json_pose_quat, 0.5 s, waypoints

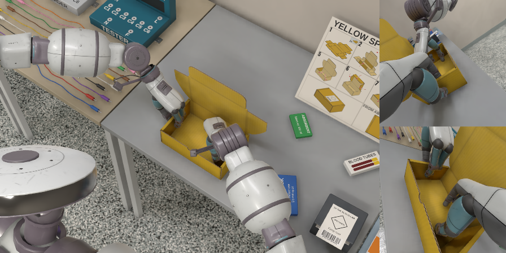R 682 -28 23, 1 0 -100, 72 69 1, 35, tips 20 21 153, 21 100 155, 9 54 92. L 677 123 43, 2 -17 -98, 1 98 -17, 0, tips 22 -47 151, 24 -71 153, 9 -56 74. Base. Camera -56 -478 1483, 44 32 -84, 59 -81 0
{"right": {"position": [0.682, -0.028, 0.023], "rotation": [0.006, 0.394, 0.919, 0.002], "gripper": 0.035, "thumb": [0.020, 0.021, 0.153], "index": [0.021, 0.100, 0.155], "middle": [0.009, 0.054, 0.092]}, "left": {"position": [0.677, 0.123, 0.043], "rotation": [0.011, 0.002, 0.996, -0.088], "gripper": 0.000, "thumb": [0.022, -0.047, 0.151], "index": [0.024, -0.071, 0.153], "middle": [0.009, -0.056, 0.074]}, "base": [0.000, 0.000, 0.000]}

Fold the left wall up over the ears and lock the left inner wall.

{"right": {"position": [0.688, -0.028, 0.018], "rotation": [0.004, 0.394, 0.919, -0.001], "gripper": 0.042, "thumb": [0.021, 0.015, 0.153], "index": [0.021, 0.101, 0.154]}, "left": {"position": [0.678, 0.126, 0.012], "rotation": [-0.007, 0.001, 0.997, -0.079], "thumb": [0.023, -0.055, 0.148], "index": [0.026, -0.061, 0.149], "middle": [0.009, -0.056, 0.079]}}
